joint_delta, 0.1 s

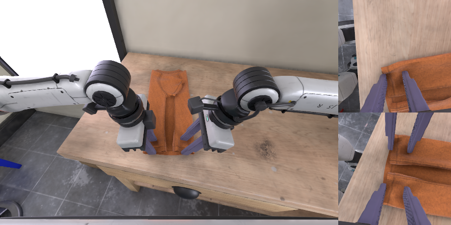R joints 79 45 -86 129 -98 70 -7, 339 -51 179, 3 38 -93, 100 0 4, 36. L joints 77 34 -81 126 80 -87 1, 339 54 178, 4 -18 -98, 100 0 4, 33. Torso joints 349. Base. Head 0 52. Camera 144 0 590, 62 0 -79, 0 -100 0

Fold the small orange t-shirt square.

R499499499499496499500496 L499502498503493502501498 E500500
